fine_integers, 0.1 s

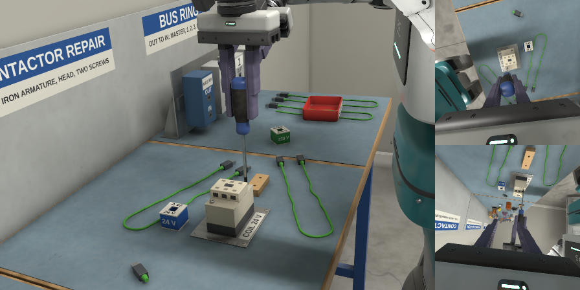R 430 -146 260, 17 89 -42, -98 19 0, 55. L 394 -3 213, 0 0 -100, 97 -24 0, 29. Base. Camera 218 734 478, 27 -88 -40, -96 -26 -7
43035,-14558,25960,-13457,16351,8595,5543,39379,-309,21320,24728,19357,49,2887,0,0,0

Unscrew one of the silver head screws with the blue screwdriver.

43050,-14545,25936,-13455,16368,8594,5543,39403,-267,21120,24687,19389,-5,0,4,2,0
